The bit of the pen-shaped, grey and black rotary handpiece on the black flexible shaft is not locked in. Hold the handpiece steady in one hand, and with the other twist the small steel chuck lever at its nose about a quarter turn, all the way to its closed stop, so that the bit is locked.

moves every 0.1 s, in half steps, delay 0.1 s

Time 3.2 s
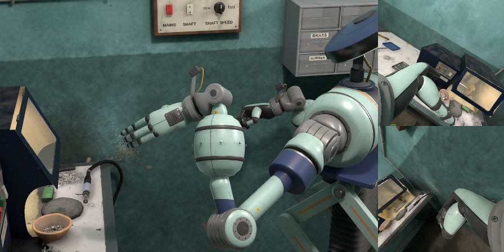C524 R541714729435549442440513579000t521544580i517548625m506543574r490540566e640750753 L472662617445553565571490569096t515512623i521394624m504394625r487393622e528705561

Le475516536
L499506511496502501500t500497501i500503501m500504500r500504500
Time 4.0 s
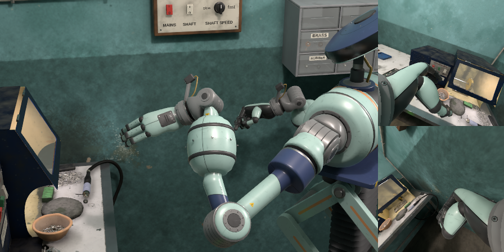C524 R541714729435549442440513579000t521544580i517548625m506543574r490540566e640750753 L466676636447564555577510563068t515495624i521412626m504412625r488411622e525701562

L479554577473512508500t500489500i500510500m500510500r500511500e459508558
L478552580471512508500t500495500i500506500m500503500r500506500
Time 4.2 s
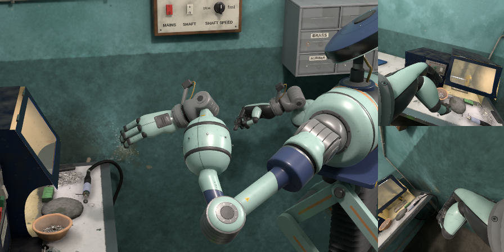C524 R541714729435549442440513579000t521544580i517548625m506543574r490540566e640750753 L464682644448569550579518558055t515488624i521418626m504419625r488418622e521701566

L478552581471512508500t500492500i500504500m500502500r500505500
L480552581473512508500t500501500i500501500m500502500r500501500
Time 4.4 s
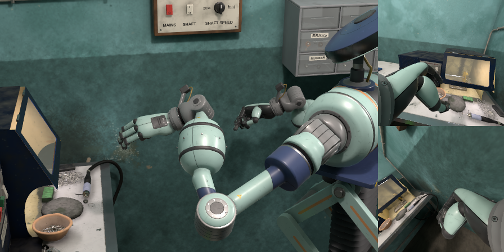C524 R541714729435549442440513579000t521544580i517548625m506543574r490540566e640750753 L461688653448573544581527552050t515485624i521421626m504419625r488421622e517703573

L480554581473512508500t500499500i500504500m500505500r500503500
R503498497 L478554581471512508500t500497500i500503500m500501500
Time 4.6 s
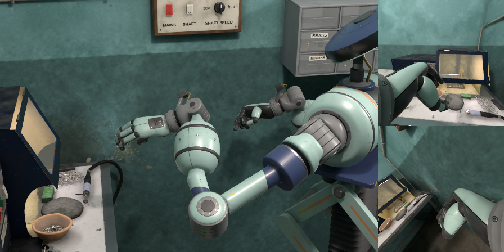C524 R541714729435549442440513579000t521544580i517548625m506543574r490540566e640750753 L458695662447576539582534545048t515485624i521423626m504422625r488422622e514707581

L478554581471512508500t501484497i500509498m500503499
L479554579471512508500t500499500i500501500m500502500r500501500
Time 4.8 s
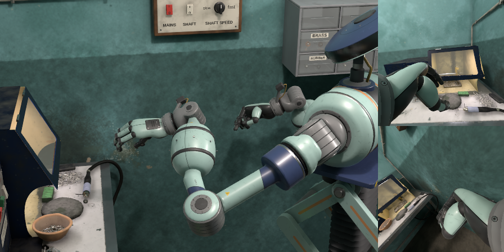C524 R542714729435549442440513579000t521544580i517548625m506543574r490540566e640750753 L455701671447578532583541537039t515479624i521427625m504423625r488424622e512710589

L479556579473510508500t500499500i500501500m500501500
L480556581473510508500t499506501i500497501m500501501e488518581
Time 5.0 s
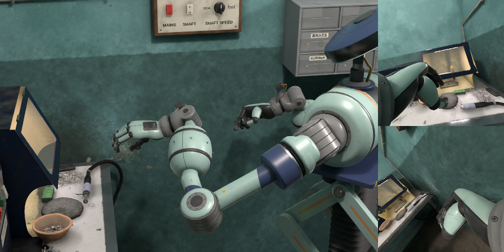C524 R542714729435549442440513579000t521544580i517548625m506543574r490540566e640750753 L453708679446580525583547529038t515479624i521427625m504425625r488424622e511713597

L480554581473512508500i500498500
L478554580471512508500
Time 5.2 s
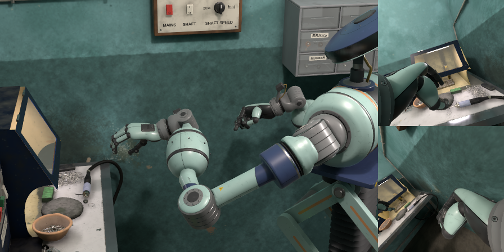C524 R542714729435549442440513579000t521544580i517548625m506543574r490540566e640750753 L450714688444581519583552520040t515481624i521426625m504425626r488424622e510714605

L478556580471512508500
L474556576474512503500
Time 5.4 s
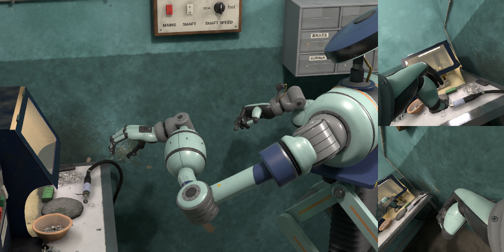C524 R542714729435549442440513579000t521544580i517548625m506543574r490540566e640750753 L447720697443581512582557510041t515481624i521425625m504425626r488424622e510715613

L466556568477510499500
L453550551484508488500e499488573
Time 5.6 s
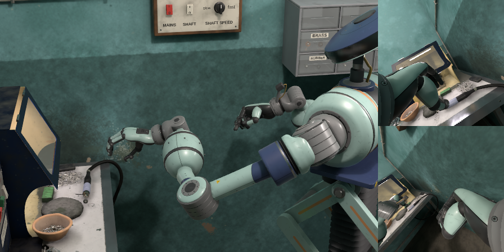C524 R542714729435549442440513579000t521544580i517548625m506543574r490540566e640750753 L443727705443582506582557501041t515481624i521425625m504425626r488424622e510716621

L440542524493506475500
L432532501501502466500
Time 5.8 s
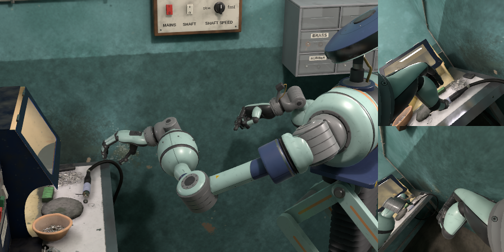C524 R542714729435549442440513579000t521544580i517548625m506543574r490540566e640750753 L437732708451587504587549497041t515481624i521425625m504425626r488424622e509713626

L431528491504500463500
L441522490505500467500
